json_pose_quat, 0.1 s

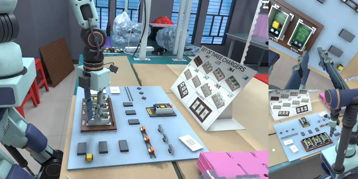R 323 -78 85, 0 0 -100, 68 -73 0, 30. Base. Camera 290 -722 489, 24 88 -41, 97 -23 8
{"arm": {"position": [0.323, -0.078, 0.085], "rotation": [0.000, -0.930, -0.368, -0.002], "gripper": 0.030}, "base": [0.000, 0.000, 0.000]}

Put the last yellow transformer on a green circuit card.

{"arm": {"position": [0.316, -0.124, 0.085], "rotation": [-0.002, -0.976, -0.218, 0.001]}}
